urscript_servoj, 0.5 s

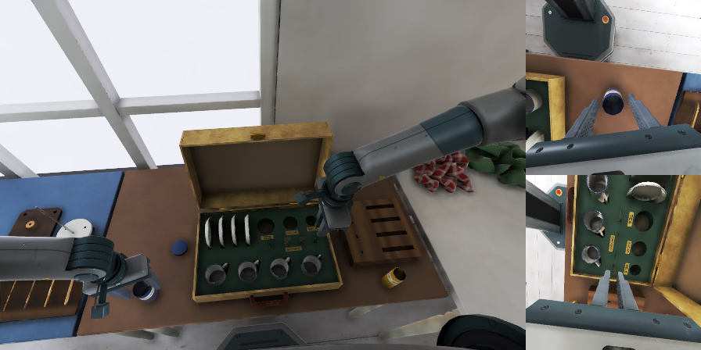R joints 86 41 -124 128 -117 64 4, 422 -200 142, 0 0 -100, 100 0 0, 16. L joints 65 61 -120 131 -137 64 -79, 324 310 59, 0 0 -100, -26 97 0, 68. Torso joints 846. Base. Head -5 53. Camera 129 -6 803, 60 -6 -80, -9 -100 0
servoj([1.5065, 0.7119, -2.1584, 2.2360, -2.0391, 1.1225, 0.0749]) # right
rq_move(223) # right
servoj([1.1418, 1.0610, -2.0886, 2.2929, -2.3984, 1.1112, -1.3821]) # left
rq_move(120) # left
set_torso([0.846])
set_base([0.000, 0.000, 0.0000])
set_head([-0.0920, 0.9195])

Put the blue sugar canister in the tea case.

servoj([1.5071, 0.7098, -2.1574, 2.2354, -2.0354, 1.1236, 0.0747]) # right
rq_move(141) # right
servoj([1.1426, 1.0618, -2.0883, 2.2931, -2.3948, 1.1100, -1.3848]) # left
rq_move(186) # left
